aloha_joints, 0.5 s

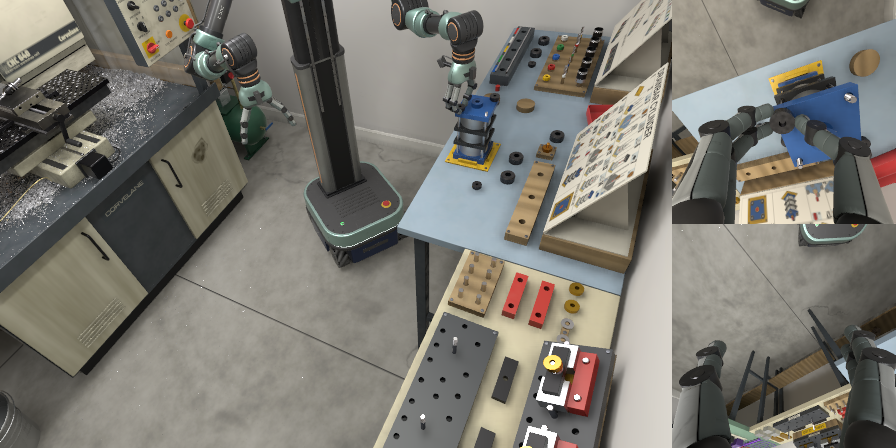R joints 7 41 118 46 -110 -70, 438 -362 1097, 12 2 -99, 0 100 2, 126, tips 0 -75 146, 12 74 147, -12 74 147. L joints 38 -7 70 -6 -108 -73, 602 179 1044, 0 0 -100, -26 97 0, 22, tips 0 20 145, 12 -19 146, -12 -19 146. Torso joints 892. Base. Camera 1553 -525 1866, -65 17 -74, 41 90 -15
[0.665, -0.128, 1.220, -0.107, -1.883, -1.266, 0.18, 0.000, 0.020, 0.145, 0.012, -0.019, 0.146, -0.012, -0.019, 0.146, 0.116, 0.716, 2.067, 0.801, -1.927, -1.222, 1.00, 0.000, -0.075, 0.146, 0.012, 0.074, 0.147, -0.012, 0.074, 0.147, 0.892, 0.000, 0.000, 0.000]

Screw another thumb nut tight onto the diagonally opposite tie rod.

[0.683, -0.127, 1.249, -0.108, -1.933, -1.252, 0.27, 0.000, 0.026, 0.146, 0.012, -0.024, 0.146, -0.012, -0.026, 0.147, 0.117, 0.715, 2.065, 0.801, -1.927, -1.223, 1.00, 0.000, -0.075, 0.146, 0.012, 0.074, 0.147, -0.012, 0.074, 0.147, 0.892, 0.000, 0.000, 0.000]
